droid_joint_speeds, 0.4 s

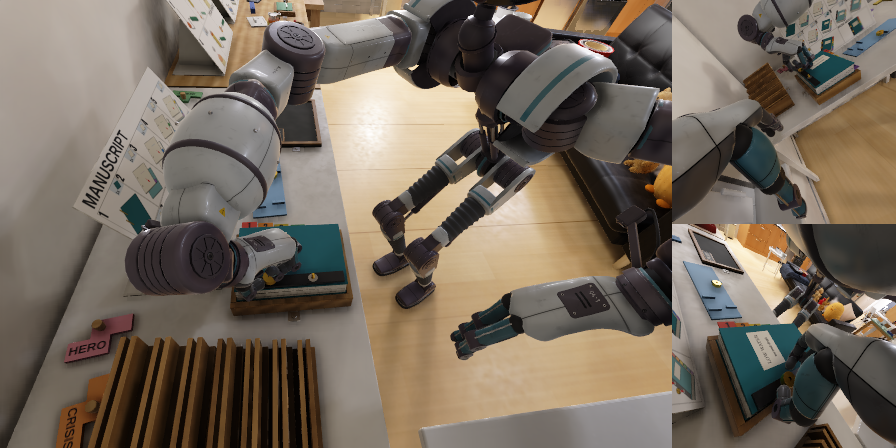R joints 132 -9 -103 45 -50 114 43, 738 185 81, -4 0 -100, -97 -25 4, 18, tips 24 32 133, 25 85 135, 9 54 92. L joints 95 117 -56 132 107 -49 -5, 475 479 156, 0 0 -100, -92 39 0, 119, tips 22 14 152, 30 -130 154, 6 -130 154. Torso joints 283. Base. Camera 820 481 614, -37 -52 -77, -86 50 8

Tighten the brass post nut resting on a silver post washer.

[0.34, -0.19, -0.55, 0.31, -0.31, 0.00, -1.61, 0.85, 0.000, 0.000, 0.000, 0.000, 0.000, 0.000, 0.000, 0.001, 0.003, -0.01, 0.00, 0.01, 0.00, 0.00, 0.00, 0.01, 0.00, 0.000, 0.000, 0.000, 0.000, 0.000, 0.000, 0.000, 0.000, 0.000, 0.001, 0.000, 0.000, 0.000]
